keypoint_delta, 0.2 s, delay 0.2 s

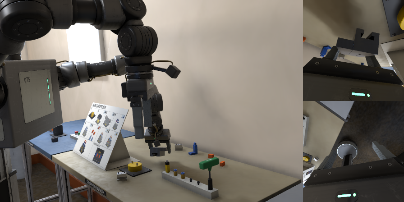R -30 168 756, 0 100 0, -15 0 -99, 110. L 13 434 1431, 12 86 50, -97 -1 25, 71. Base. Camera 500, -1 14 99, 100 7 0

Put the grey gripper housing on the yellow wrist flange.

R500500501499500500499500500 L517466553482534385459533378 B500500500
